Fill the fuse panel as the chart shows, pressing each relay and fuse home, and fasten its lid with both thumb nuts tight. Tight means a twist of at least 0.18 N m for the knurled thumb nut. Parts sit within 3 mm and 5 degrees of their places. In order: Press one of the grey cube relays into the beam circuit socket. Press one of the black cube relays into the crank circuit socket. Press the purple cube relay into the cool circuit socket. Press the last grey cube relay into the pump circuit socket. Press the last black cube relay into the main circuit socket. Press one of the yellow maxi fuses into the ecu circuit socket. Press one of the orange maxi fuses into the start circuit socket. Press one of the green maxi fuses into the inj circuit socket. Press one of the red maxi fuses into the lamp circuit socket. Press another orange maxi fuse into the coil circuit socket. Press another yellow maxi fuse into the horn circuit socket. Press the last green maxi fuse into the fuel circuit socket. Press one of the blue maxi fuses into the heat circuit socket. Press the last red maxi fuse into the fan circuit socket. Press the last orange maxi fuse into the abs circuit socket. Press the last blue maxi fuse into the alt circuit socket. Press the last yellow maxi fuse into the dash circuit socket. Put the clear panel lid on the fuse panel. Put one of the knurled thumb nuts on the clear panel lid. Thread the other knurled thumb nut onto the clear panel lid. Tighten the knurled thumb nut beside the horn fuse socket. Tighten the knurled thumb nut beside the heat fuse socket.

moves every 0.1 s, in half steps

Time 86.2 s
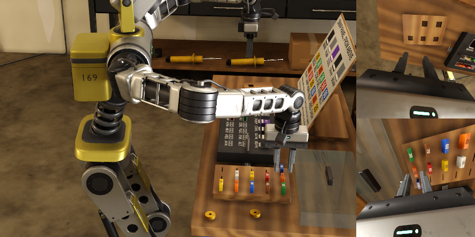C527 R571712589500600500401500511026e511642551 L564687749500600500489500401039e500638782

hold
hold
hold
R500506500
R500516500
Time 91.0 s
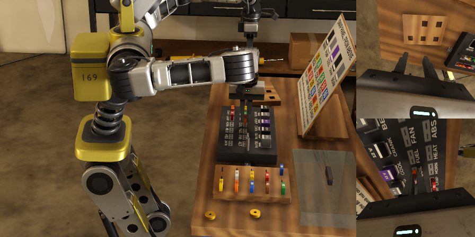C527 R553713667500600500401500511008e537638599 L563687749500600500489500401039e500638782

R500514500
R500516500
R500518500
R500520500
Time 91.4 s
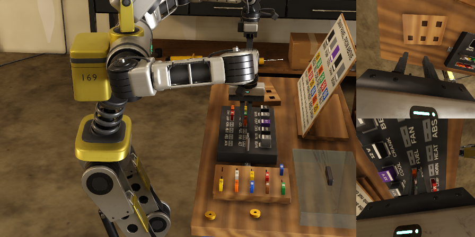C527 R553715667501600500401501511008e537639599 L563687748500600500489500401039e500638782

R500524500
R500526500
hold
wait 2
R500510500
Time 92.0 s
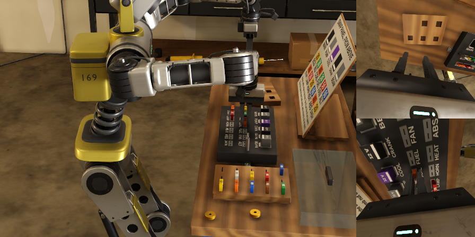C527 R553716667501600500401500511008e538640599 L563687748500600500489500401039e500638782

R500502500499500502514
R500500500
R500498500500500500500
hold
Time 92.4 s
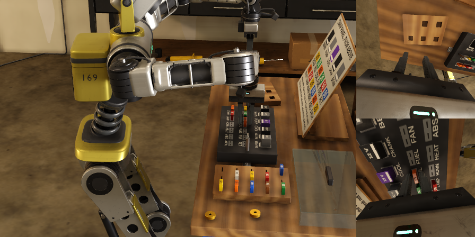C527 R553716667500600500401500511022e538640600 L564687749500600500489500401039e500638782

R501496498
R500484500
R499466497
R500438488
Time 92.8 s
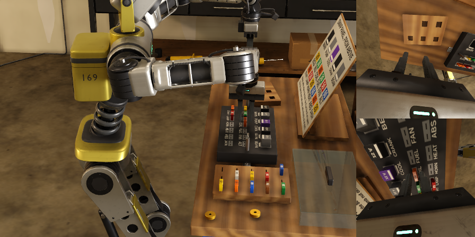C527 R553712667500600500401500511022e537638599 L564687749500600500489500401039e500638782

R499420473500500500504e485454468
R497434438e477458437
R495460406
R496482382
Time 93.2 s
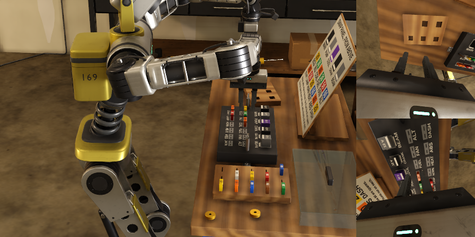C527 R552699654500600500401500511026e532630586 L564687749500600500489500401039e500638782

R495494372
R495500370
R495502370e431510397
R495502370e425512407
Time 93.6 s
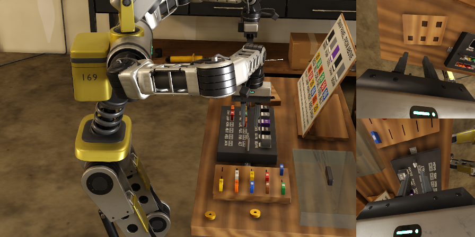C527 R551698627500600500401500511026e520632562 L564687749500600500489500401039e500638782

R497502371e419520413
R495506372e418526424
R495516380e423526439
R497540407
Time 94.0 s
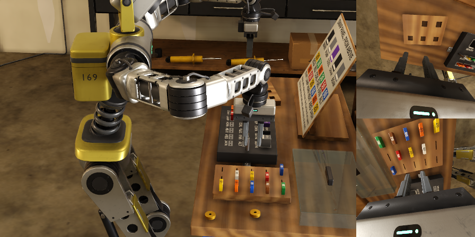C527 R550699600500600501401500511026e502637546 L564687748500600500489500401039e500638782

R497558438
R499558468
R500544488
R501522498
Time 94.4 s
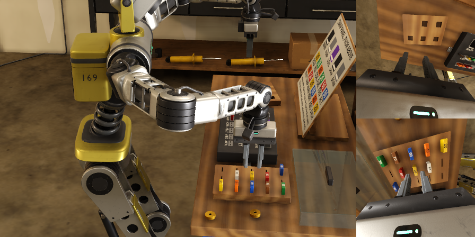C527 R550711591500600500401500511026e498642543 L564687749500600500489500401039e500638782

hold
hold
R500508500
R500516500
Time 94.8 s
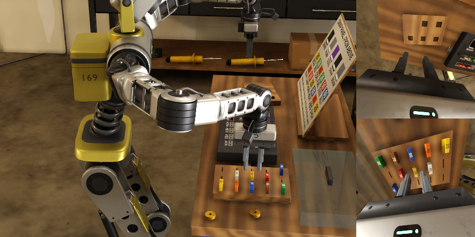C527 R550712591500600500401500511026e498643543 L564687749500600500489500401039e500638782

R500528500
R500534500
R500530500
R500520500
